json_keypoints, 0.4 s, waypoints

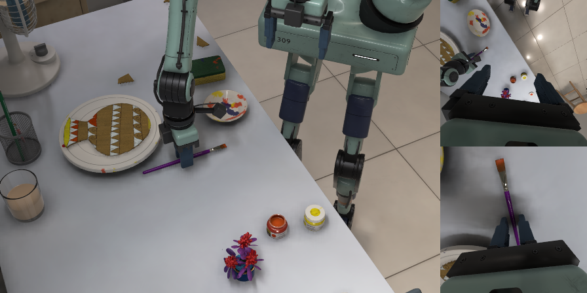R 458 -233 762, 0 0 -100, 74 68 0, 23. L 363 -12 1076, 0 0 -100, 0 100 0, 94. Camera 1338 224 1910, -61 -26 -75, -35 94 -3
{"right": {"points": [458.4, -233.6, 882.3, 442.5, -248.1, 762.3, 474.5, -218.7, 762.4]}, "left": {"points": [363.0, -11.8, 1195.6, 363.3, 45.2, 1075.6, 363.3, -68.8, 1075.6]}}

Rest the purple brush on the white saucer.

{"right": {"points": [458.1, -228.8, 890.3, 450.8, -235.3, 770.3, 465.5, -221.8, 770.3]}, "left": {"points": [363.0, -11.9, 1195.6, 363.3, 45.2, 1075.7, 363.3, -68.8, 1075.6]}}
